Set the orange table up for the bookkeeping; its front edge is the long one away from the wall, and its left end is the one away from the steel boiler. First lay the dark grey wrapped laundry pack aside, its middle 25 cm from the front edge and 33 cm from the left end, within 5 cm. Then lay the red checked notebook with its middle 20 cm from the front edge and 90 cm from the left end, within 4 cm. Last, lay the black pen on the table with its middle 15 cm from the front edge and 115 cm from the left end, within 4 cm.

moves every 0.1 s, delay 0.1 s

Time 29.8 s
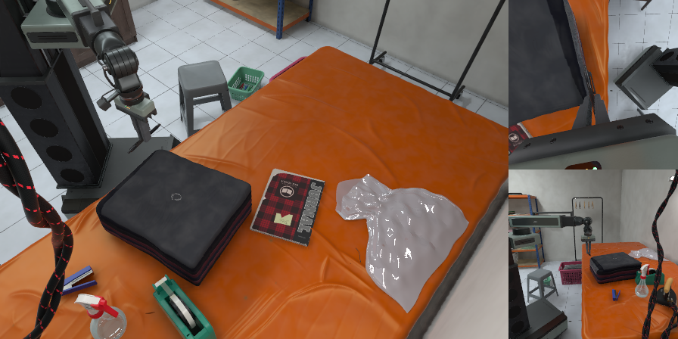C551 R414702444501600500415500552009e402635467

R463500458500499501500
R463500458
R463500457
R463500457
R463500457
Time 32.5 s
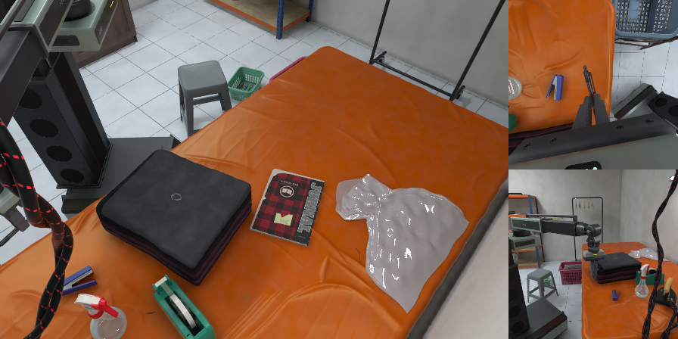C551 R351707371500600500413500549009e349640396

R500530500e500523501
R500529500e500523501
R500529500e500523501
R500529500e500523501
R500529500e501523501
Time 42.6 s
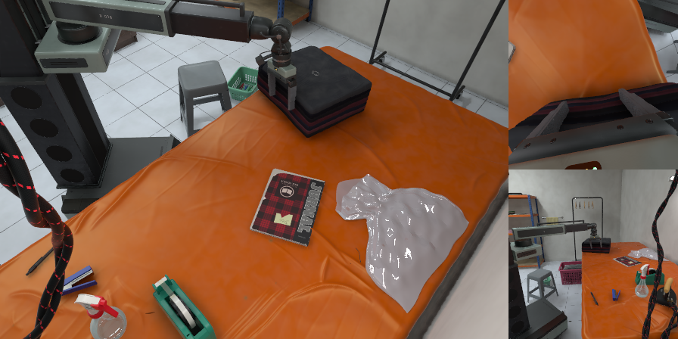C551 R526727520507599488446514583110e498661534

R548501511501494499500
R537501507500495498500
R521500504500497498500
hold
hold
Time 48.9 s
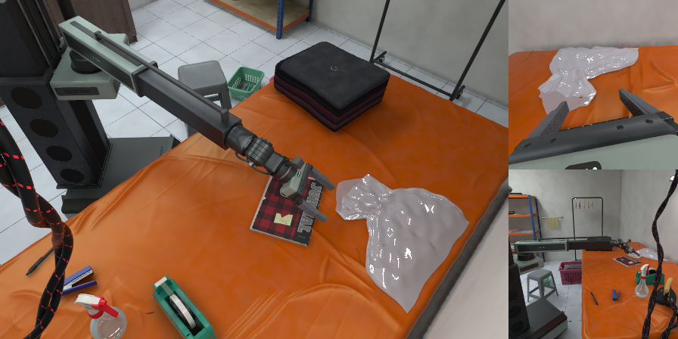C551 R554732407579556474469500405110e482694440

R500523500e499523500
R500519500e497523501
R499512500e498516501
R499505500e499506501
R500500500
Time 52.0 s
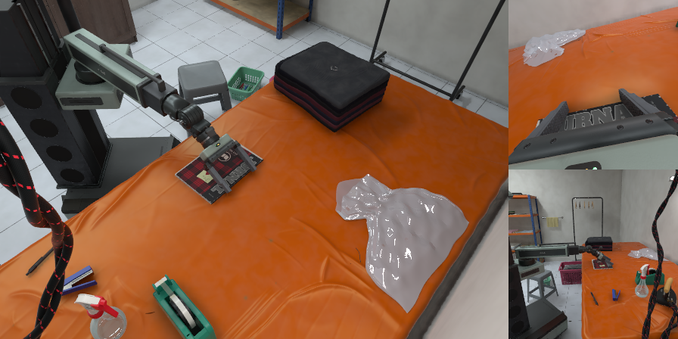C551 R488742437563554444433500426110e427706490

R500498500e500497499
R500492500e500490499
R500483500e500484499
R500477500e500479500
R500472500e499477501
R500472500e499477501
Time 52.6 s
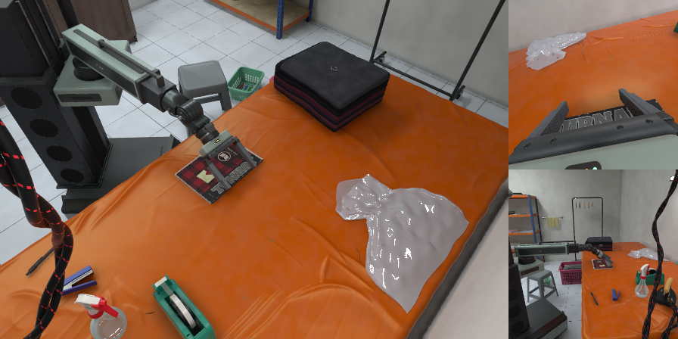C551 R488736437563554444433500425110e427700491

R500473500501500501500e499477500
R500474499e500477500
R500475499e500477500
R500475500e500477500
R500475500e500477500
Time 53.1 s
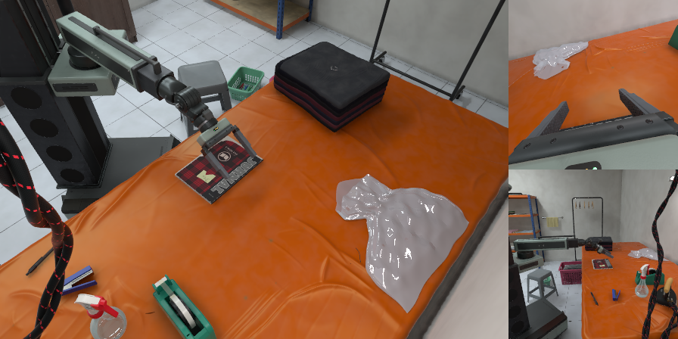C551 R488723437563553443433500426110e427687491

R500474500e500477501
R500474500e500477501
R500475500e500477500
R500479500e501477499
R500485500e502482499
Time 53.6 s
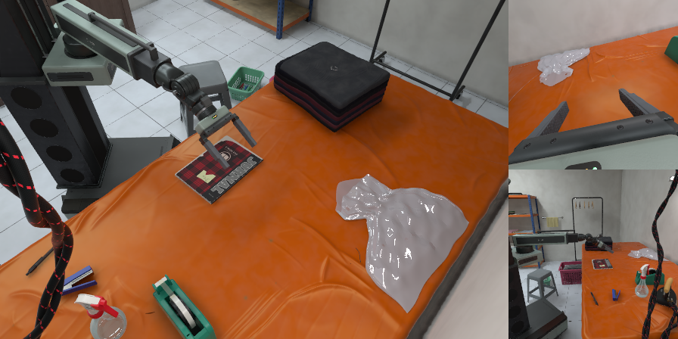C551 R488710437563553444433500426110e427675491

Re501491499
hold
R500500500
hold
hold
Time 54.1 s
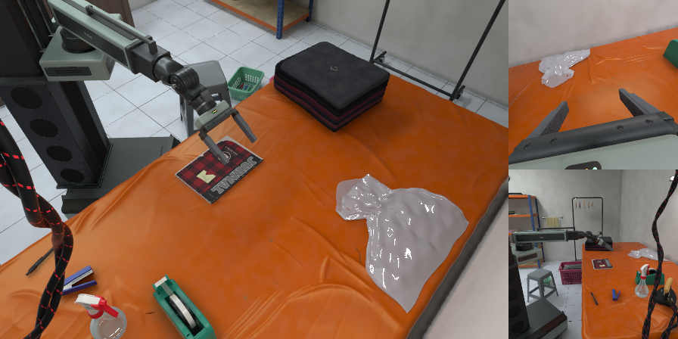C551 R488707437562554444433500426110e427670490

R488504494503503501460
R475508487506506501460
R462512481508510501460
R454515477510512502500
R451517476511513502500
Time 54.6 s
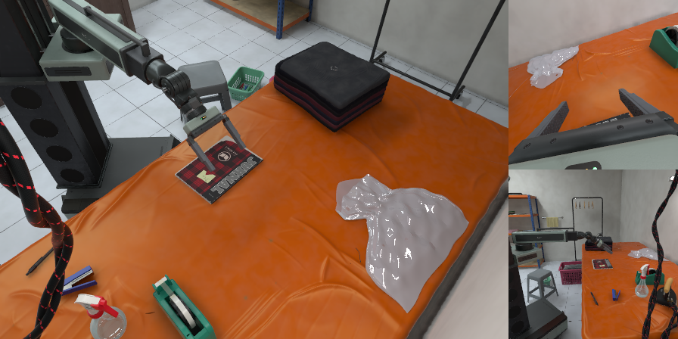C551 R476710431556560443426506433099e422670487

R450517475511513502467
R450517475511513503500
R450517475511513503500
R450516476511513503500
R450515476511513503500
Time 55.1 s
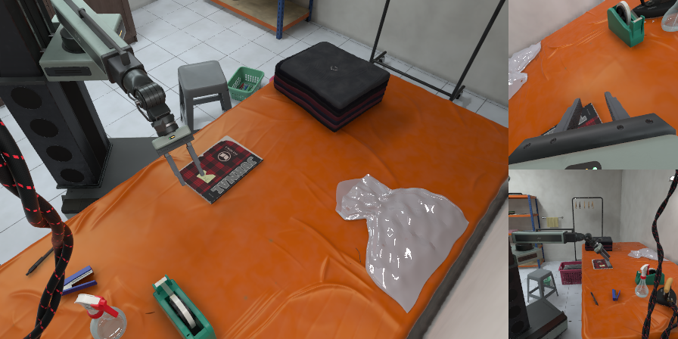C551 R450719417541573445413514453051e409670475

R450515476511513503500
R450515476511514502500
R450515477511514502500
R450514477511513503500
R450512476511513503500
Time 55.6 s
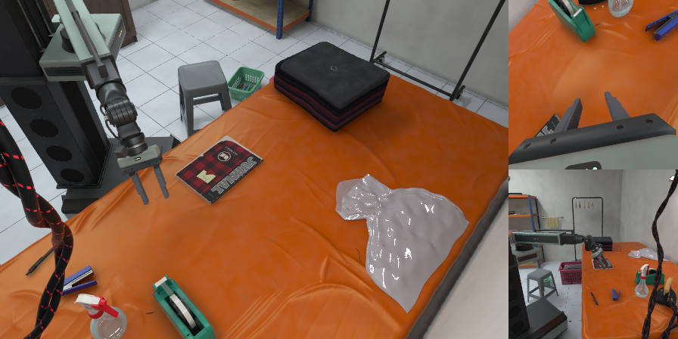C551 R424727405527584453404518479051e396670460

R450512476511513503500
R450511477511513502500
R450510477511513502500
R450509477511513503500
R450508477511513503500
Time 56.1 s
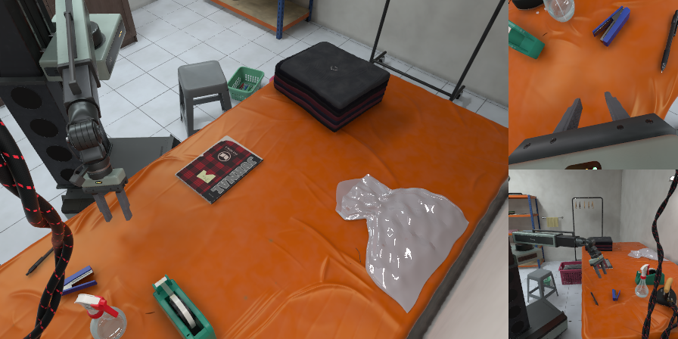C551 R397732392514593467402517505051e381670440

R450507477511513503500
R450506477511514502500
R450505477511514502500
R450504478511513503500
R451503477511513503500
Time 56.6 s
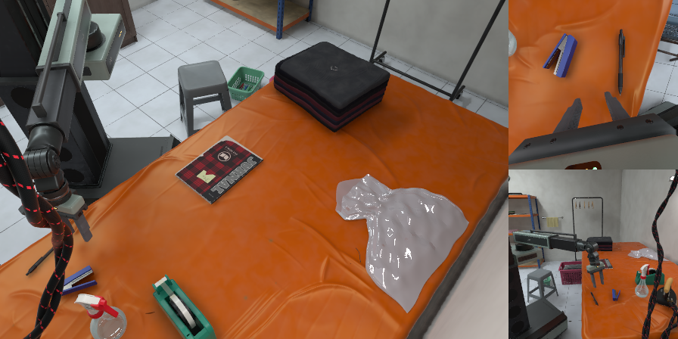C551 R371736380505599484406510531051e365670417

R453502478511512502500
R461501482509510502500
R471500487506508502500
R485500494503504501500
R495500498
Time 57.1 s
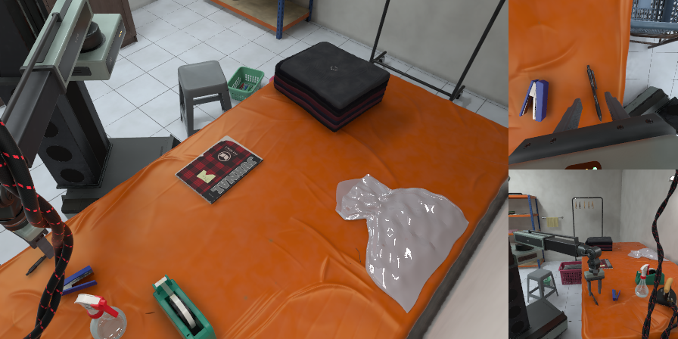C551 R351737370500600500413500549051e349670396

hold
hold
R500502500
R500508500e501508500
R500515500e501515500
R500517500e501517500
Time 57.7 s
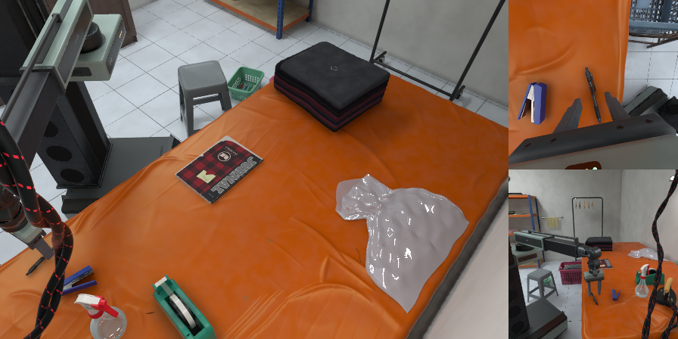C551 R350738370500600500413500549051e348671395

R500512500e501512500
hold
hold
hold
hold
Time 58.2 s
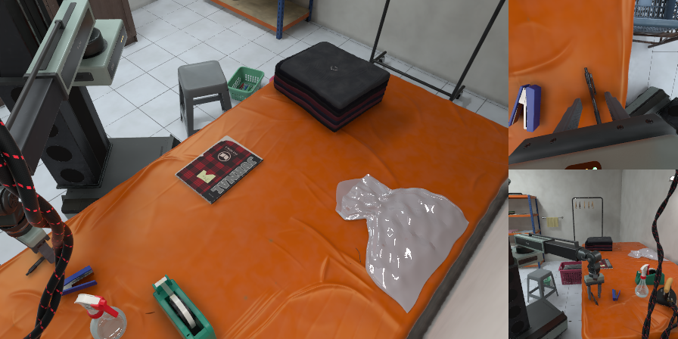C551 R350743370500600500413500549051e348676395

hold
R500502500
R500504500
R500504500
hold
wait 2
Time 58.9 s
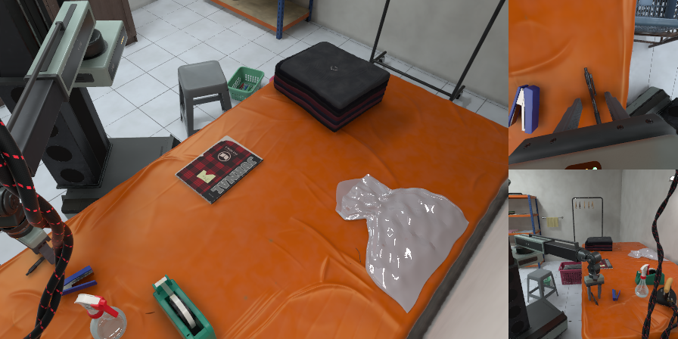C551 R350744370500600500413500549051e348677395

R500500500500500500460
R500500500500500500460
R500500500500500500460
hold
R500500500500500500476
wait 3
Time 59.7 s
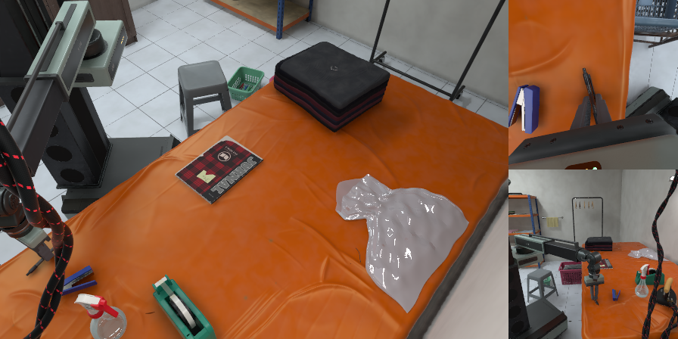C551 R350744370500600500413500549013e348677395

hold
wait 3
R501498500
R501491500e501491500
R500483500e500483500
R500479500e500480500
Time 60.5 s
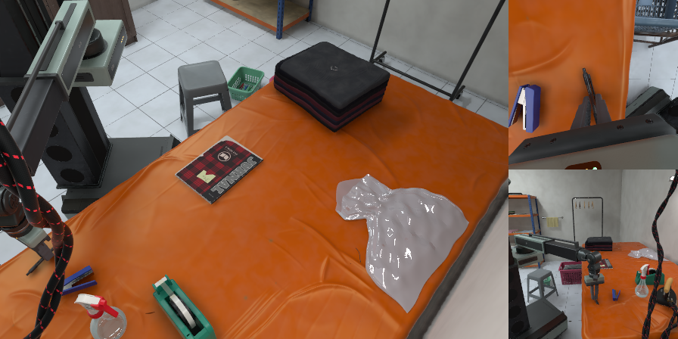C551 R351743370500600500413500549013e348676395

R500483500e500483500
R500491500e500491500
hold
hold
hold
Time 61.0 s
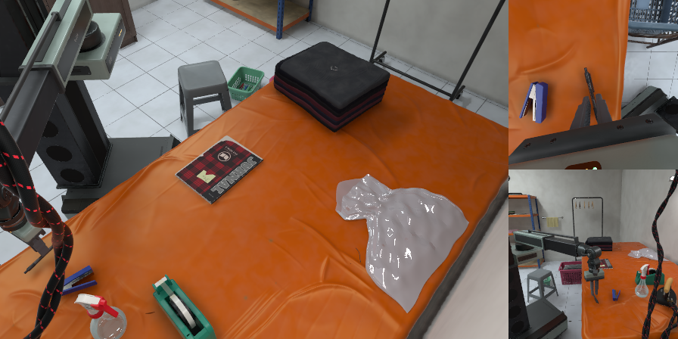C551 R351736370500600500413500549014e348669395

hold
hold
R512500495500496500540
R522500490500492500540
R518500491500494500540
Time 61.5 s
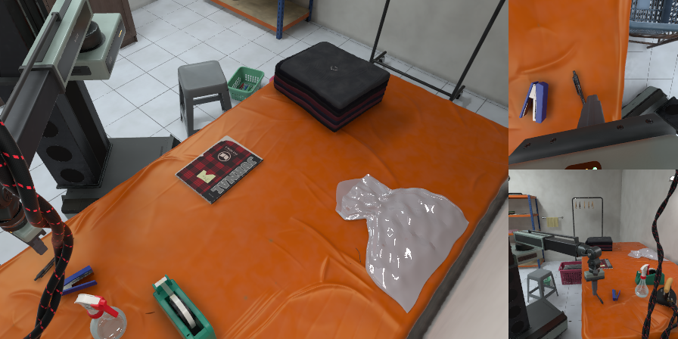C551 R352736370500600500412500547000e350669394

R507500497500498500540
R501500500500500500523
hold
hold
hold
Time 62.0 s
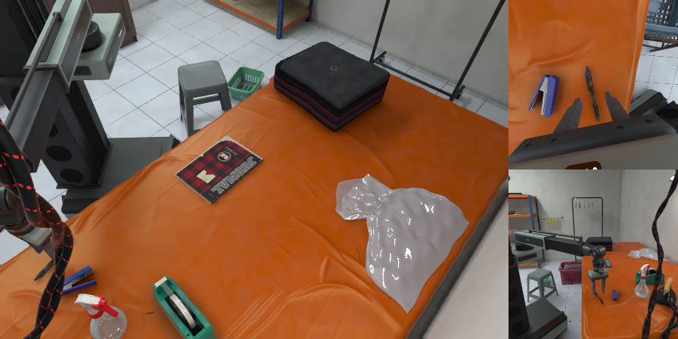C551 R357737367500600500409500542050e354669392

R500502500
R500509500e500509500
R500516500e500516500
R500518500e500518500
R500513500e500513500
hold
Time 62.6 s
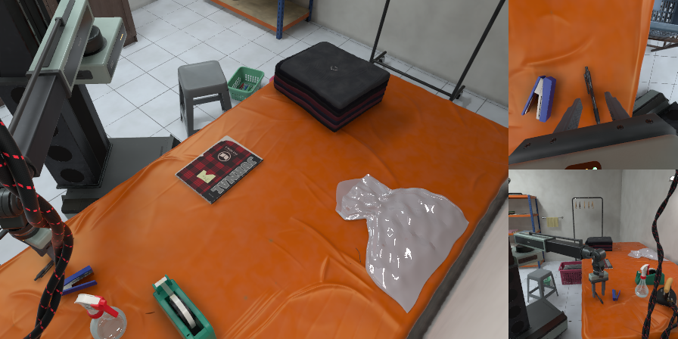C551 R357742367500600500409500542050e354675392

hold
hold
hold
hold
R500502500
R500504500
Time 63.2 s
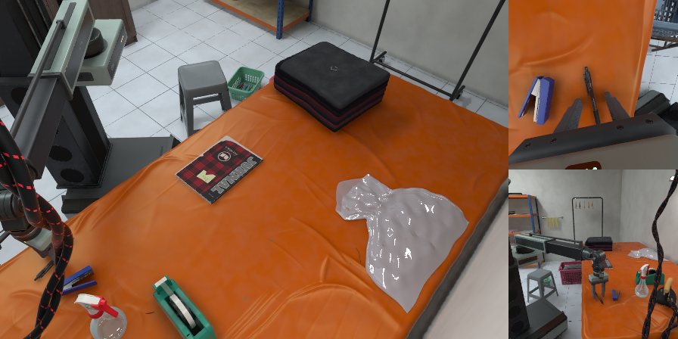C551 R357743367500600500409500542050e354676392

R500504500
hold
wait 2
R500500500500500500460
R500500500500500500460
R500500500500500500460
